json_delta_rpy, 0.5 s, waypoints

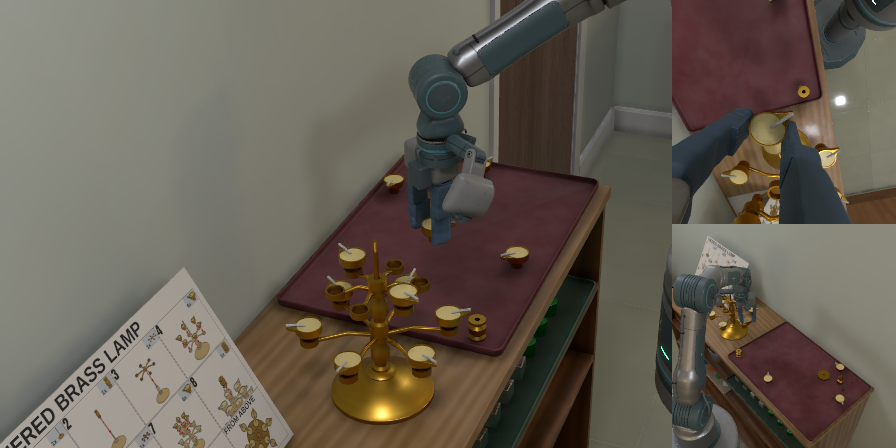R 547 114 1052, 1 0 -100, -60 80 -1, 39. Base. Camera 515 1593 1961, 11 -85 -51, -99 -9 -6

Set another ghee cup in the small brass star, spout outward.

{"arm": {"position": {"x": 12.5, "y": 120.0, "z": 30.8}, "rotation": {"roll": 0.4, "pitch": 0.0, "yaw": 6.2}, "grip": 0.00}, "base": {"forward": 0.1, "left": 0.2, "turn_left": 0.0}}
